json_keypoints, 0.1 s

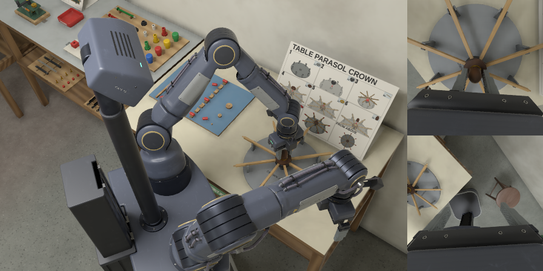R 404 -262 331, 0 0 -100, -15 -99 0, 110. L 472 99 93, 0 0 -100, 100 10 0, 33. Base. Camera 3 -648 1364, 15 59 -80, 94 -34 -8
{"right": {"points": [403.9, -262.5, 451.0, 413.8, -197.9, 331.2, 393.8, -326.3, 330.8]}, "left": {"points": [472.1, 98.7, 213.3, 498.4, 101.1, 93.3, 445.5, 96.0, 93.4]}, "base": [0.0, 0.0, 0.000]}

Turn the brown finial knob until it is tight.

{"right": {"points": [403.7, -262.6, 451.3, 413.6, -197.9, 331.5, 393.7, -326.4, 331.1]}, "left": {"points": [472.3, 98.5, 213.8, 492.2, 102.7, 93.8, 451.9, 93.9, 93.9]}}
